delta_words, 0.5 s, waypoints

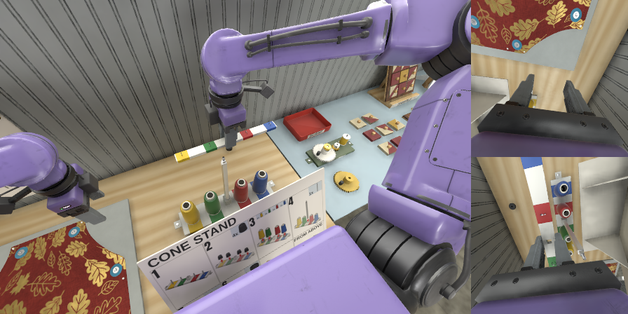R -19 376 333, -1 100 0, 42 1 -91, 23. L -349 465 183, 0 100 0, -42 0 91, 59. Base. Head -25 54. Camera 636, 0 81 59, 100 0 0

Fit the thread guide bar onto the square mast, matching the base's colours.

R left 9 up 61 near 66 tipaway 0 close 23 L right 0 tipaway 0 close 1 B500500500
